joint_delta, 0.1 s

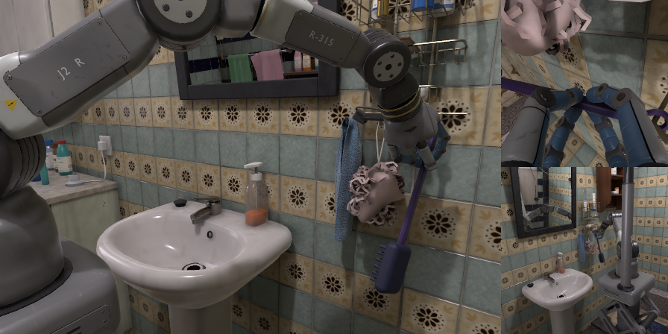R joints 39 47 61 29 32 5, 557 -362 1036, 67 -22 -71, 25 -83 50, 11, tips 0 -12 122, 12 0 122, 0 13 123, -13 0 123. Torso joints 219. Camera -69 -442 1142, 78 59 -21, 60 -80 -2

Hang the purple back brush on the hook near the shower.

R497500529578445425489t500516490i479498487m498477485r524498484
